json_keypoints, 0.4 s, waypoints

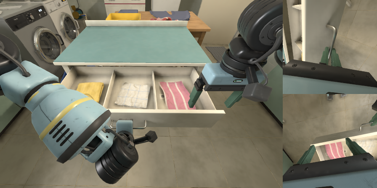R 442 -201 884, 0 0 -100, 0 100 0, 100. L 445 52 716, 69 -1 -72, -72 1 -69, 10. Base. Head 0 48. Camera 236 1 1151, 67 0 -74, 0 -100 0
{"right": {"points": [442.1, -201.7, 1004.2, 442.4, -261.4, 884.1, 441.9, -141.5, 884.3]}, "left": {"points": [361.7, 52.4, 803.2, 433.8, 51.7, 706.1, 455.3, 51.5, 726.6]}, "base": [0.0, 0.0, 0.000], "head": [0.001, 0.839]}

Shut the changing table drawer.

{"right": {"points": [444.1, -202.0, 1003.3, 444.2, -261.8, 883.2, 443.6, -141.9, 883.4]}, "left": {"points": [524.5, 51.5, 799.8, 600.5, 50.7, 706.4, 614.9, 50.5, 720.3]}, "base": [0.3, -0.1, 0.000]}
